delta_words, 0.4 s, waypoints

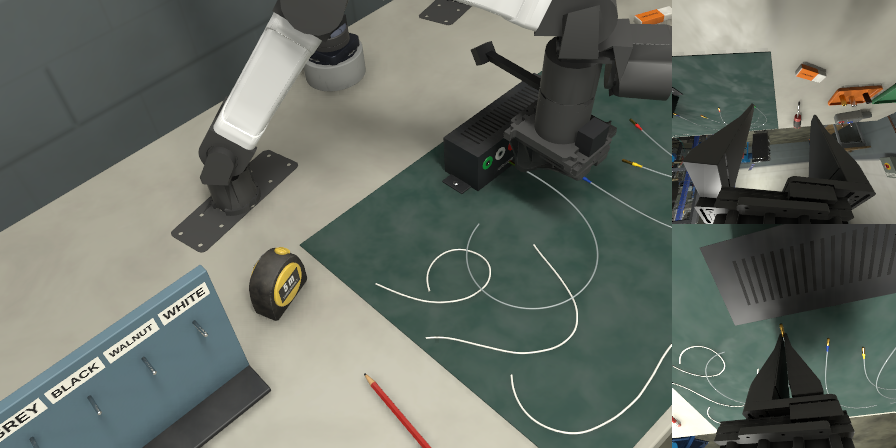R 145 596 639, -3 100 8, 77 -3 64, 3. L 339 530 984, 41 84 -35, 84 -20 50, 75. Camera 641, -11 72 68, 99 15 0

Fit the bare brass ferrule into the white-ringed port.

R left 6 up 3 away 9 tipaway 0 close 3
